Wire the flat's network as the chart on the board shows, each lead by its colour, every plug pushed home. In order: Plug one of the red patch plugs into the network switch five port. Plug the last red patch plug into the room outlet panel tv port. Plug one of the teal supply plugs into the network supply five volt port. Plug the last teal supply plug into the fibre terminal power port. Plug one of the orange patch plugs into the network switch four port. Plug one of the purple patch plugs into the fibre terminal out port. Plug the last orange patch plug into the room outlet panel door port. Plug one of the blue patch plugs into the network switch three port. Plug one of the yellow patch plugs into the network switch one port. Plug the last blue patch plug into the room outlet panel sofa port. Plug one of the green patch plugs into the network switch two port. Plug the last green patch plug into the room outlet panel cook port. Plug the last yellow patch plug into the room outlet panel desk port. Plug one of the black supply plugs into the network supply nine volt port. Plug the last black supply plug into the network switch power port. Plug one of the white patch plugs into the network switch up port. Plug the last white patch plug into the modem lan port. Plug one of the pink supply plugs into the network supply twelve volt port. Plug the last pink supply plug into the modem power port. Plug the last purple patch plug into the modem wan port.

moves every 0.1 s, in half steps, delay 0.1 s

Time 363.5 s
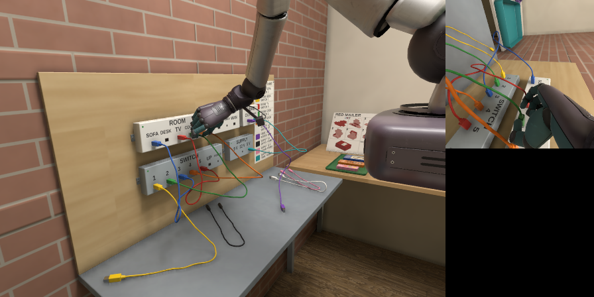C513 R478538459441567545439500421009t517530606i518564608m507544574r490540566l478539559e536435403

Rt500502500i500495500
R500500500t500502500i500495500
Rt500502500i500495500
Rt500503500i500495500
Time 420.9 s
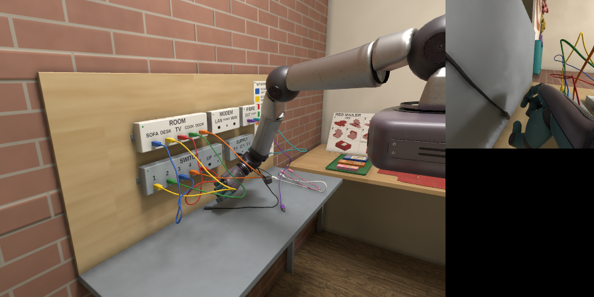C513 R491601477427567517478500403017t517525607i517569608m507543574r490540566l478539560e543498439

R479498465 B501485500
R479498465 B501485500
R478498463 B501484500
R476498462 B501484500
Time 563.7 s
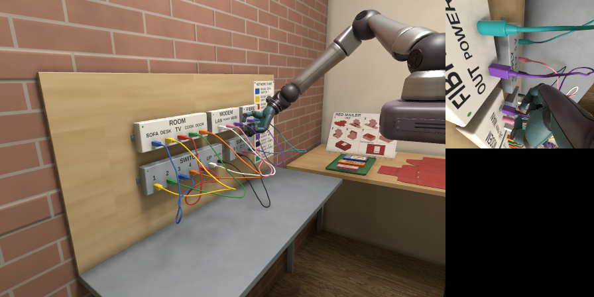C513 R517537508405500469500600500005t517532607i518560608m506543574r490540566l479539559e631451503

R498498499t500503500i501495500
Rt500503500i501495500
Rt500503500i500495500
Rt500503500i500500499
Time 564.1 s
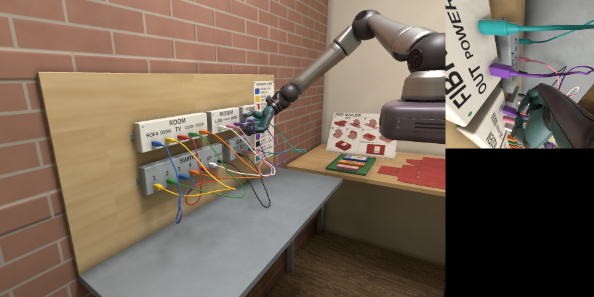C513 R516537508405500469500600500000t517535607i519555609m506543574r490540566l479539559e631451503

Rt500503500
Rt500499499i500498499
Rt501502498i501494498m500500499r500500499l500501499
Rm500500497r500501498l500501498
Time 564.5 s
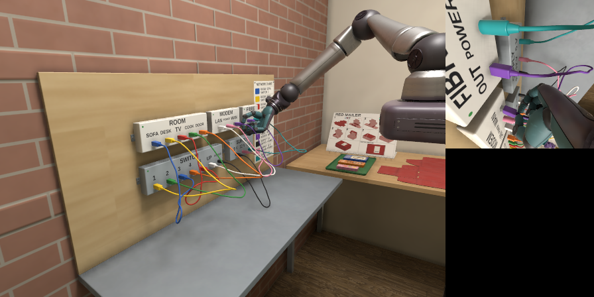C513 R516537508405500469500600500000t517537606i519554608m506543574r490540566l479539559e631451503

Rt501504497i501494497m500500497r500500497
R500498500t500505497i501493497m500500497r500500497l500500498
R496498503t500506497i501493496m500500497r500500497l500500498
R493496505t501507497m500500497l500501498
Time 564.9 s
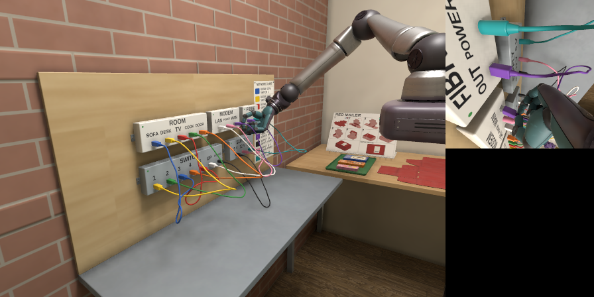C513 R516537508405500469500600499000t517535606i519553608m506543570r490540562l479539557e631451503

R489496510t501508496i502492495m500500497r500501498l501501498
R485496513
R481496517t501510495i501491496m500501498r500501498l500501498
R473494523t500508496i499494498
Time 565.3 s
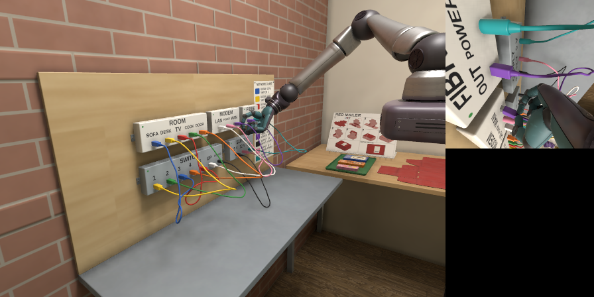C513 R516537508405500469501600499000t518535607i522551606m506544567r490541560l479541554e630452503

R470494525t500505498i498497501
R466494528m500500501r500500501l500499501
hold
R473496514t502505498i500498501m500499502
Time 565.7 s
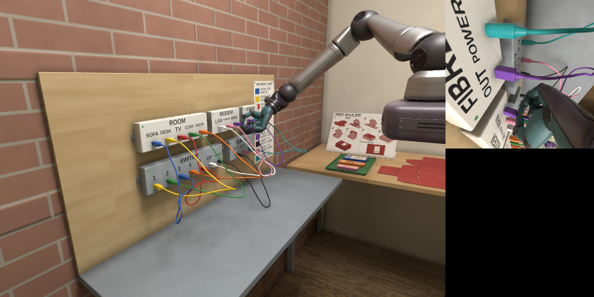C513 R515537510405500469501600499000t516537606i520549604m507544566r490541559l478541554e628452503

hold
hold
Rt502506497i500496501m500500499r499500499
hold
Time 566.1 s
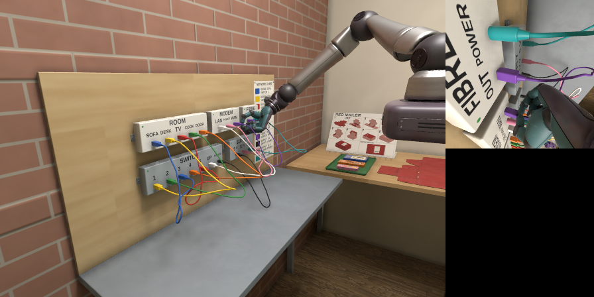C513 R515537510405500469500600499000t516537605i520549603m507543568r490541560l478540554e628452503

Rt502507497m500501499l501500499
R480494508t502502499i499502503m500500501r500500501l501500501
R488496506t501493501i498514504m500499503r501498503l501499503
R495496502500500500500t500486501i496522504m500498505r501497504l500499504
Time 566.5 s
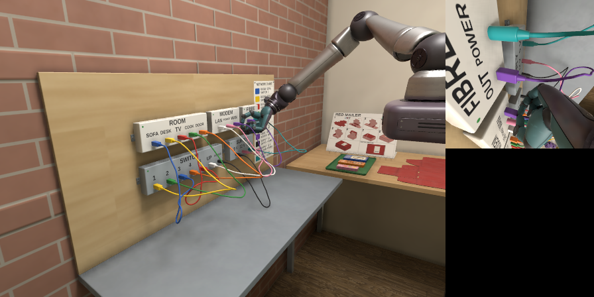C513 R515537510405500470500600499000t516537605i520550603m507544567r490541560l479540555e628452503

R503498499t500484502i496524505r500498503l500500503
R504500497t500490501i496522505m500500502r500500502l500500502
R510500494i499509501m500502503l500500502
R525496494t500499500i500500501r500501501
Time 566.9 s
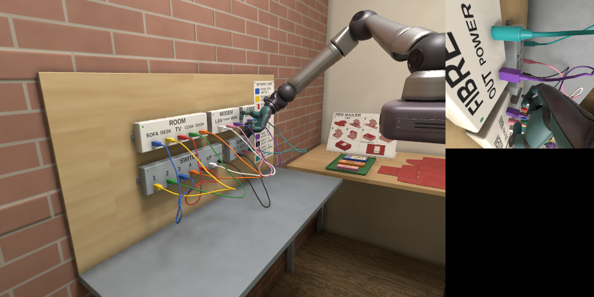C513 R514537510405500470501600499023t516521607i516575608m507542572r490539564l479539558e629451503

R544492497i500497500r500501501
R566486492i500497500r500501501
R583480480r500501501
R593466459t500501500
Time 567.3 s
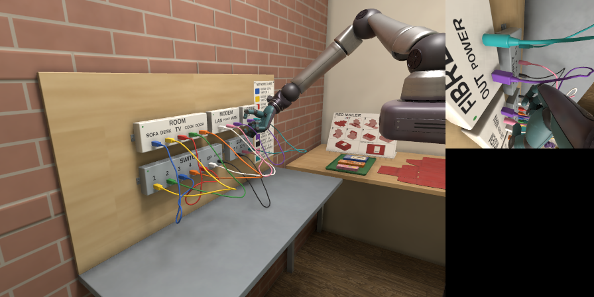C513 R521536510405500470501600499023t516521606i516573608m507544574r491540565l478539560e636449502

R595456437e592450467
R596452420e594448457
R596454411e595448450
R596460411e593452445
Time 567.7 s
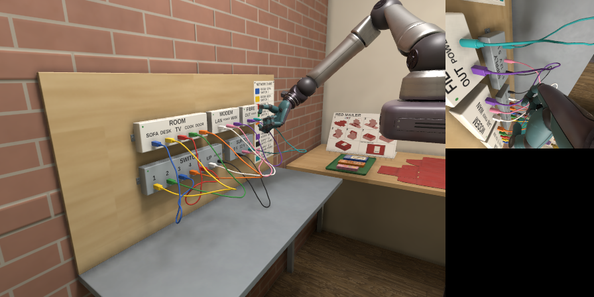C513 R536530501405500470501600499022t516521606i516573608m507544574r490541566l478539560e650441496

R595466413e590458443
R592472420e585464443
R587478426e579470443
R578484435e570476447
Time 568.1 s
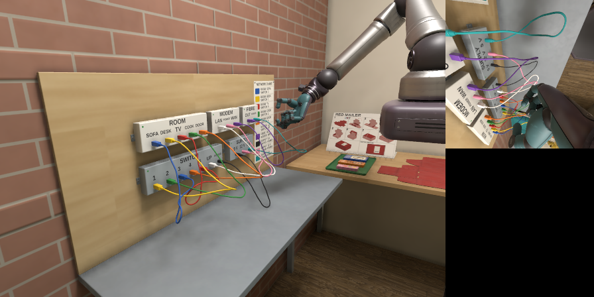C513 R550525488405500470501600499022t516521606i516573608m507544574r490541566l478539560e664434487

R569488445
R558490455
R547492463
R530494475
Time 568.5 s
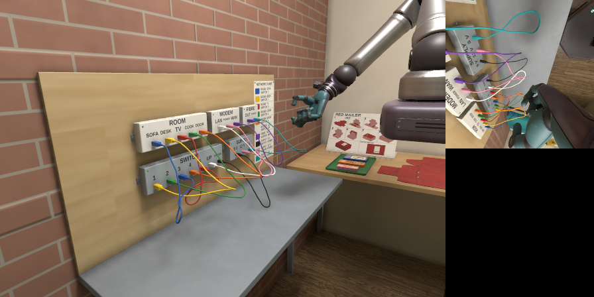C513 R561523479405500470501600499022t516521606i516573608m507544574r490541566l478539560e672431480

hold
hold
hold
hold
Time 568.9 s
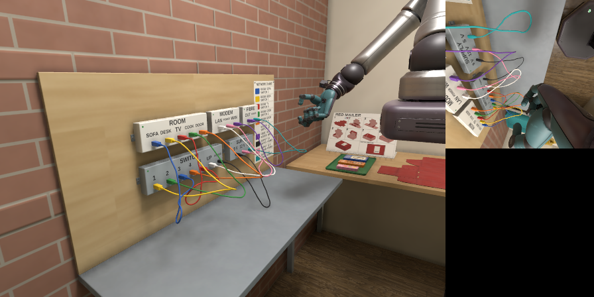C513 R564522477405500470500600499022t516521606i516573608m507544574r490541566l478539560e674431478

hold
hold
R500500500
hold
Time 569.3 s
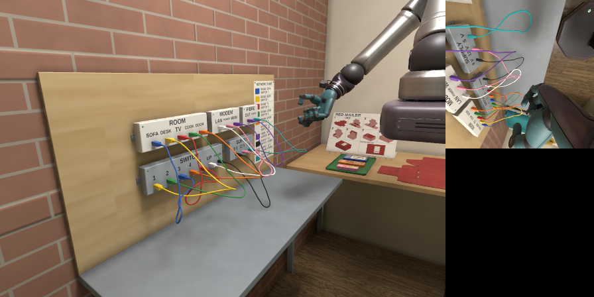C513 R564522477405500469500600499022t516521606i516573608m507544574r490541566l478539560e674431478

hold
hold
hold
hold
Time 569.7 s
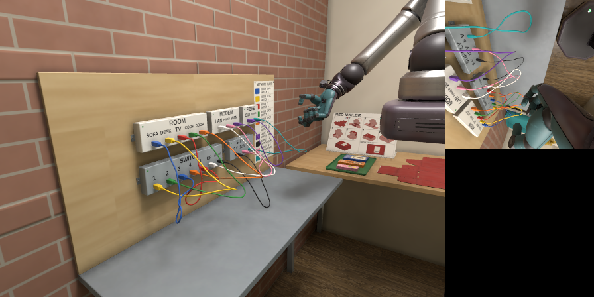C513 R564522477405500469500600499022t516521606i516573608m507544574r490541566l478539560e674431478

done
